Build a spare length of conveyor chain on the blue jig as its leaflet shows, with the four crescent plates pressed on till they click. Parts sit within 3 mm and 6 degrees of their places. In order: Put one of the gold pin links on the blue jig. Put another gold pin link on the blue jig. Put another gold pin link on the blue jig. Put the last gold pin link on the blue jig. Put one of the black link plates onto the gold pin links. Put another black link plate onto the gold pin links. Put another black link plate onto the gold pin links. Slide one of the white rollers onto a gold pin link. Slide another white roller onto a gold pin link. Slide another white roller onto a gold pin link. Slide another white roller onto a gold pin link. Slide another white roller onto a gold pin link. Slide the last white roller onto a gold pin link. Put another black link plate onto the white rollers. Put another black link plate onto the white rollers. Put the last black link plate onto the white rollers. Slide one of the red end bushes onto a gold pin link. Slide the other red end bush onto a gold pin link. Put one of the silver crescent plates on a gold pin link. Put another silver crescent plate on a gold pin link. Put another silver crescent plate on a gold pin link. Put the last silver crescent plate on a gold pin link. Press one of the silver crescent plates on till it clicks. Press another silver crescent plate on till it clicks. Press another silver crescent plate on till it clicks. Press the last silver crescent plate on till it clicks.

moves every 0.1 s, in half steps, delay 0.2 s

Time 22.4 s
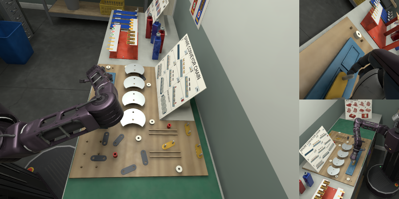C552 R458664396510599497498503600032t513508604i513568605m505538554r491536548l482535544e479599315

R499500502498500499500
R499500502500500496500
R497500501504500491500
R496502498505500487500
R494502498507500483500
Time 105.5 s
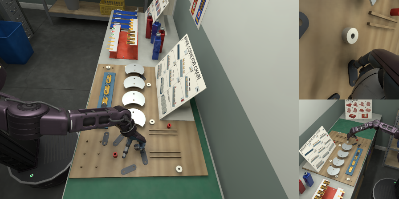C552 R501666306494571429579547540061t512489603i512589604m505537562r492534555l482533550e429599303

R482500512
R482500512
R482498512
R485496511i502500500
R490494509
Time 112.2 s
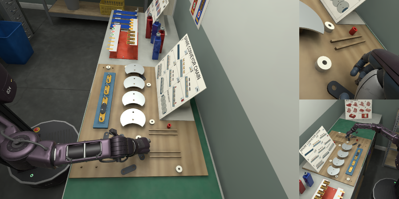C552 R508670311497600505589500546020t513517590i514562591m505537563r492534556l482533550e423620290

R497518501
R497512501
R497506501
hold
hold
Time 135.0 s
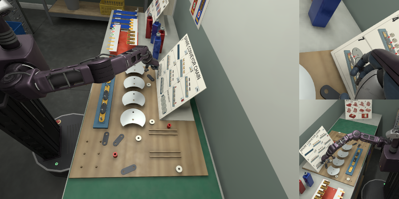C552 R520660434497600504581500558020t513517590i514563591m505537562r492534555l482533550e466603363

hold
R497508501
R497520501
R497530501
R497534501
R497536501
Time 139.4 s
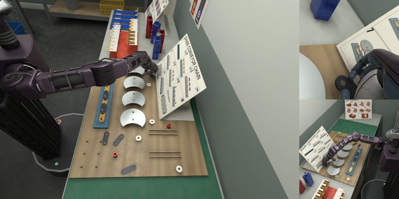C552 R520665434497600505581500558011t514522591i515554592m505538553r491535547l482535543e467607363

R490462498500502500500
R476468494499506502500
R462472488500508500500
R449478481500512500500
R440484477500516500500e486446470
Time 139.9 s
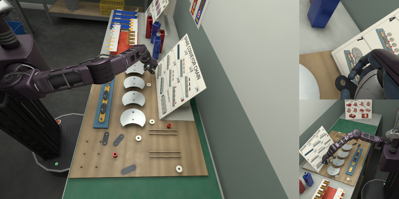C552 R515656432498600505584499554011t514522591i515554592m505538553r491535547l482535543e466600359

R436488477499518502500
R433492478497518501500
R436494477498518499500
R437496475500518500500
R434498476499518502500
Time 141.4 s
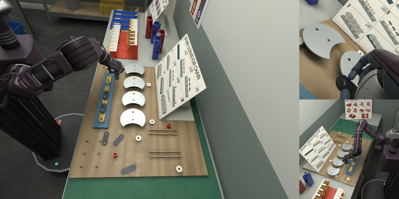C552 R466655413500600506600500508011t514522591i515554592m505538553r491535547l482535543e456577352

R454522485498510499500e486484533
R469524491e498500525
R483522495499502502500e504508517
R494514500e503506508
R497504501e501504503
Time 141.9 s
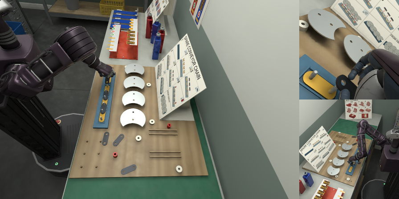C552 R458660410500600505600499503011t514522591i515554592m505538553r491535547l482535543e454574358

hold
hold
R499502502494502500500
R499504502485504500500
R499506502478504500500
R501506503478504501500
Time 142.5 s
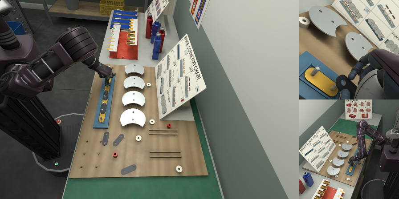C552 R458661410500600503600500502011t514522591i515554592m505538553r491535547l482535543e453574361

R501510503480504500500
R499512502485504500500
R497516501
R499518502
R499520502
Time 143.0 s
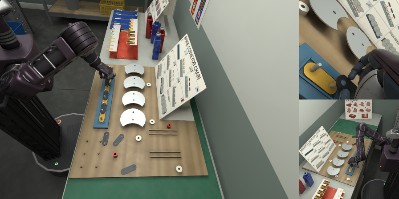C552 R458664409499599486600501498011t514522591i515554592m505538553r491535547l482535543e452576369

R497522501
R497518501
R500514500
hold
R497502501
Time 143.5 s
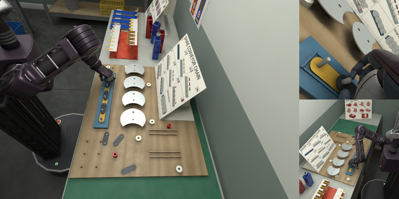C552 R458669410499599486600501498011t514522591i515554592m505538553r491535547l482535543e454579371

hold
hold
Rt499505497i501494498r500501500
Rt500502499i501498499
Rt500499500i500501500r500499500
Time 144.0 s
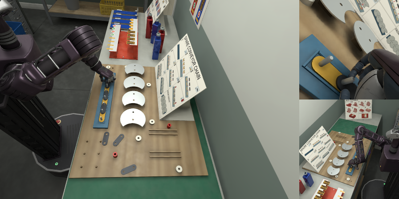C552 R458670410499599486600501498011t514522591i515554592m505538553r491535547l482535543e454580371

Rt500496500i500503499r500499500
Rt500494501i499505500
Rt500495500i499508500m500499504r500500503l500499503
Ri499506500m500499506r500499503
Ri499503500m500499506r500499506l501498505
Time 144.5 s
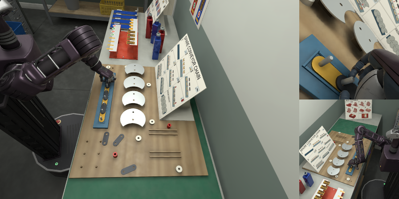C552 R458670410499599486600501498018t514517591i514559592m505538554r491535548l482535543e454580371

Rm500500505l500500503
R500494500m500500504
R500488500r500500502l500500501
R497476501r500500502l500500501
R497468501e484472491
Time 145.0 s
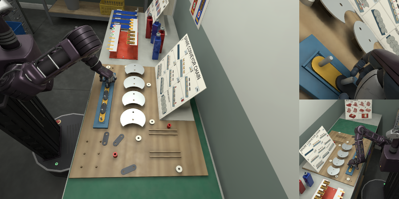C552 R458669409499599486600501498020t514516591i514562592m505537562r491533554l481534548e454579370

R497460501l500500501e473458493
R497456501e464452493
R497460501l501499501e472464490
R499470502
R499482502
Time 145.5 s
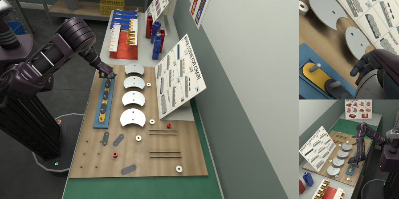C552 R458660409499599486600500498020t514516591i514562592m505537562r491533555l481533549e448570368

hold
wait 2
Ri500501501
Rt500496506i499506508
Rt500487512i498516512
Rt499478512i499521510
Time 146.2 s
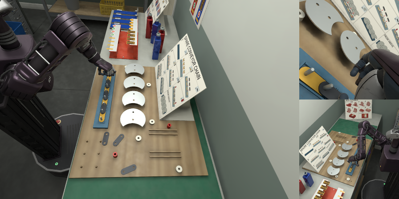C552 R458657410499599486600501498022t514516592i513564594m505537562r492533555l482533550e447568367

Rt501478507i501517505
Rt499485501i501511500
hold
hold
hold
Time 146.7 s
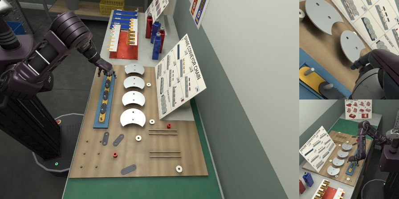C552 R458657410499599486600501498058t514491604i513588604m505537562r492533555l482533550e447568367

R519496482500492500500t500514501i500490500
R540490461502484501500t500516501i500488500
R562486440504478502500t500515501i500489500
R574484427504472502500t500512500i500490500
R580486423506468502500t500503500i500497500e525548337
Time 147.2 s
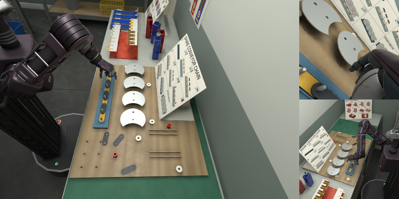C552 R463656404500599487600501505040t513503605i513575605m505537562r492533555l482533550e450568354

R581490421506466502500t500507500i500493500m500500499r500500499e524582325
R584496418504468500500t500504500m500500501r500501500e509600335
R584498418504468500500t500503500i500495500m500500501e491602357
R584498420504466502500t500503500i500496500m500500501r500500501e479598380
R584500418504466502500i500496500m500500499r500499500e472582406
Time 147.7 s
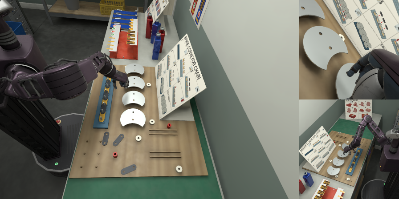C552 R485653384501600492594502533027t513512605i513566605m505537562r492534555l482533550e452588313

R584502418506466500500t500508499i501491499m500500498r500500498l500500499e472556434
R583502422506466500500t500502500i500497500m500500499r500500499l500500501
R579502427504468500500i500502500m500500501r500500501
R573504431503472499500t499497500m500500501r500500501l500500501
R562508440503478499500
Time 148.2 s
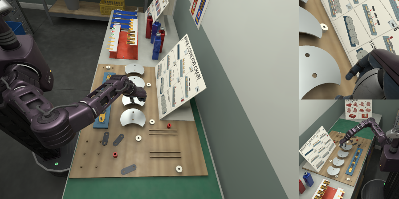C552 R509654361500600497579502562019t513517604i513560605m505536562r492534555l482533550e447602297

R554512449503484499500t500499500
R542510461500488500500
R531508472500490500500
R515504485
hold
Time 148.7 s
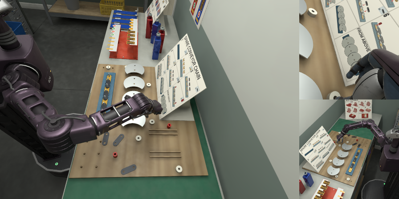C552 R522656348499600500569501572022t513515604i513564605m505536562r492534555l482533550e449607299

R497498501
hold
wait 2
R499508502
R499518502
R499528502
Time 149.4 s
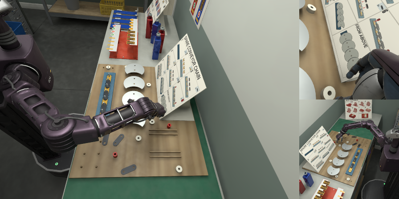C552 R523657347500600500568500573022t513515604i513564605m505536562r492534555l482533550e450608299

R497532503
R497534503
R499532502e505506504
R499528502
R497524501
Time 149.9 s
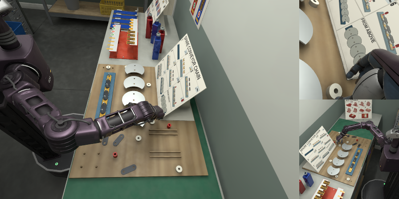C552 R523665348500600500568500573022t513515604i513564605m505536562r492534555l482533550e450611300

R497520501
R497514501
hold
hold
hold
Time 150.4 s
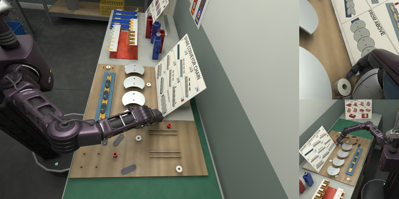C552 R523670348500600500568500573022t513515604i513564605m505536562r492534555l482533550e451612300

hold
hold
hold
R499496502
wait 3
Rt500505500i500495500
hold
Rt500505500i500495500
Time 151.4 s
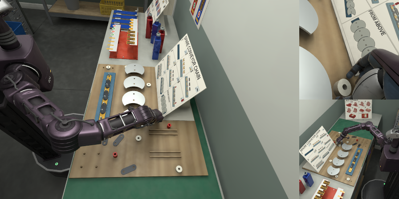C552 R523670348500600500569500573019t513517605i513561605m505536562r492534555l482533550e451612300

Rt500504500i500495500
Rt500504500i500495500
Rt500504500i500495500
Rt500503499i500497499
Rt500507498i501493498m500500498r500500498l500500498
Rm500500497l501500498
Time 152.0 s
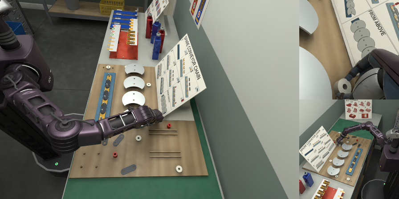C552 R523670348500600500568500573013t513521605i513557606m505537562r492534555l482533550e451612300

Rt501508498i501492498r500500497
Rm500500497l501500498
Rm500500497r500500498
Ri501492498r500500498l500500498
R497496501
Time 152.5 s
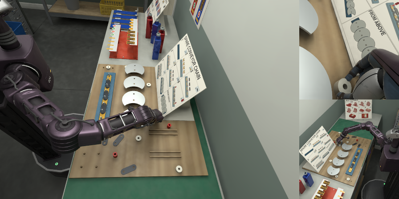C552 R523670348500600500569500573012t513522604i513556605m506537558r492534552l483533547e451612300

R497490501m500500497r500500498l500500498
R497480501
R497468501
R497458501
R497448501m500501499r500501499l500501499
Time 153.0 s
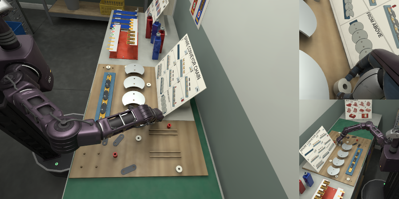C552 R523666348500600500569500573012t513522604i513556605m506537555r492533550l482533545e450611300

R490446504500498500500
R479448509500492500500
R462456512500482500500
R442466519500472500500r500501499l500501499e477490477
R427476524500466500500e474496474
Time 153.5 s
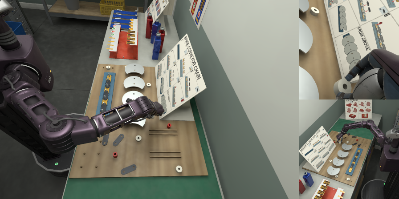C552 R519654349500600500564500577012t513522604i513556605m506538554r492534549l482534544e448607297

R419484527500462500500e474502474
R419492527499460502500e477504477
R421494527499460502500
R421498527499460502500
R419498527499460502500
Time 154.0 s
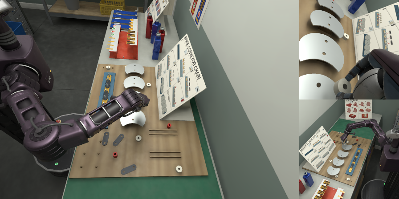C552 R500650355501600499536500593012t513522604i513556605m506538554r492535548l482535544e442607292

R419500527500460500500
R419502527500462500500
R422504526499462502500
R422504526501460503500
R424504526501462503500
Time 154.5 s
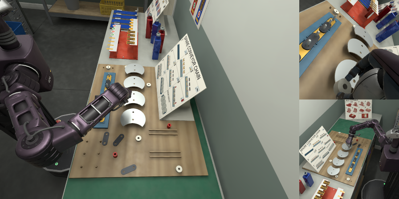C552 R478650362501600499498501600012t513522604i513556605m506538554r492535548l482535544e439609289

R426508525499466502500e498496499
R433514524499474502500
R443520522499480502500
R459524515499486502500
R476522510
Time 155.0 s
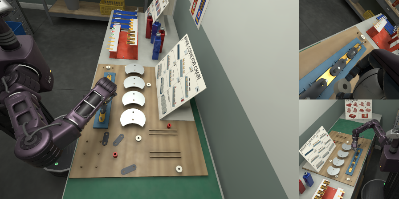C552 R461654368501600499474501596012t513522604i513556605m506538554r492535548l482535544e439609289

R488516503502496501500
R495508502
hold
hold
hold
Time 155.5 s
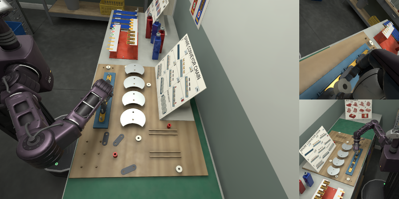C552 R459657369500600500471500596012t513522604i513556605m506538554r492535548l482535544e439610289

hold
hold
R501500503
R501502503
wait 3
R498502499
R498504499501500498500
R498508499t500507499
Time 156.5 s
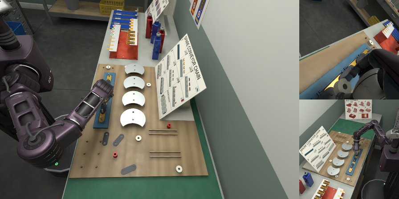C552 R459657369500600500471500596012t513522604i513556605m506538554r492535548l482535544e439610289

R498510499
R498514499503500499500
R500516500
R500520500
R499520502
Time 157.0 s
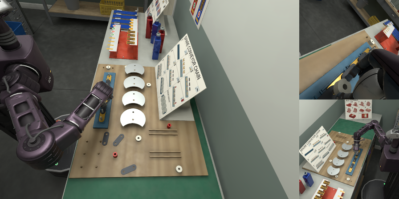C552 R459660368501600501471499596013t513521605i513556605m506538554r492535548l482535544e438612288

R499518502
R499514502
hold
hold
hold
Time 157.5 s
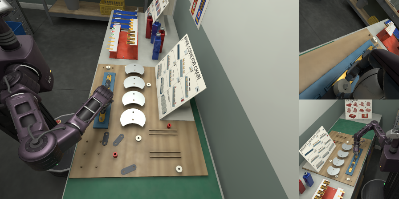C552 R459664368501600501471499596013t513522605i513556605m506538554r492535548l482535544e439613288

Rt500504499i500496499
Rt500501500i500500501
Rt500498500i500502500
Rt500496500i500504500
Rt500493500i500506499m500499502r500500502l500500501
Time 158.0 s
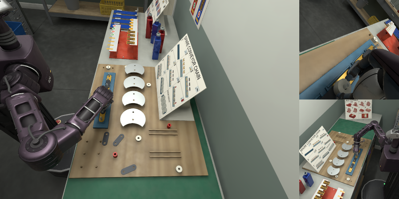C552 R459664368501600501471499596014t513521605i513558606m506538554r492535548l482535544e439613288

Rm500499505r500498503l501498502
Rt500497500m500500505r500499505l501498503
Rm500500505l501498503
R497496501m500500504r500500503
R497490501
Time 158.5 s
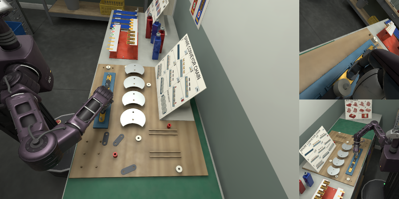C552 R459664368501600501471499596023t512515605i513564605m506537560r492534553l483532547e439613288

R499478502m500500502r500500502l500500502
R501466503
R512458512500504500500
R527458524499508502500l500500501e520474519
R548464540497514501500e536468537
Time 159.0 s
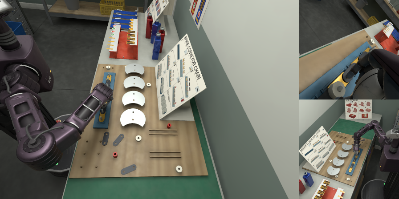C552 R461657369502600501473499596023t512515605i513564605m506537562r492534555l482532549e439611288

R570476556498518499500e548470551
R581486565500522500500e552476561
R587494567500524500500e552478567
R590498569500524500500e551484574
R588500570501524498500e548488577
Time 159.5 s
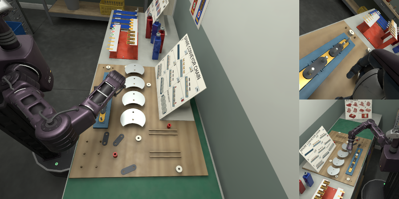C552 R478652382500600500488500599023t512515605i513564605m506537562r492534555l482532550e451604302

R588502570501526498500e543490579
R588504570501526498500
R587506567500524500500
R583508565499524497500
R575512558499520497500
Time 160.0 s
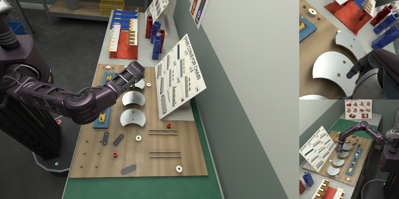C552 R503653401499600500511500599023t512515605i513564605m506537562r492534555l482532550e462603323

R565514551501516498500
R552516541501512498500e513516566
R539514532501508498500
R525508519
R510504508499502497500
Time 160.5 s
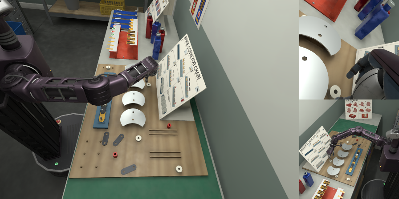C552 R518657412499600500522500597023t512515605i513564605m506537562r492534555l482532550e467607342

hold
hold
hold
hold
R497508501
R497518501
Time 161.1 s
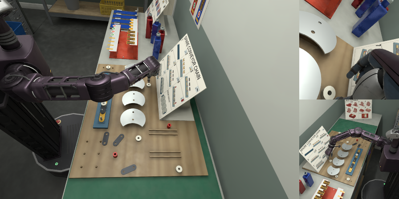C552 R519657412500600499523500597023t512515605i513564605m506537562r492534555l482532550e468607344

R497528501
R497532501
R497534501
R497532501
R497528501
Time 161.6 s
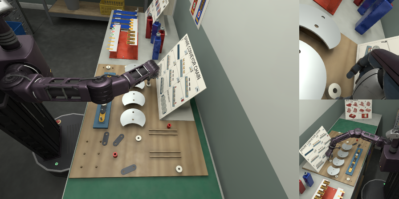C552 R519664412500600499523500597023t512515605i513564605m506537562r492534555l482532550e468612344

R497524503
R499518502
R497514501
R497508501
hold
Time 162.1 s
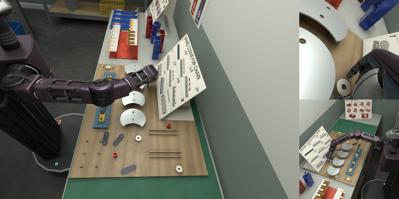C552 R519670412500600499523500597023t512515605i513564605m506537562r492534555l482532550e468615344

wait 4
R497496501
hold
hold
hold
Rt500506500i500496500
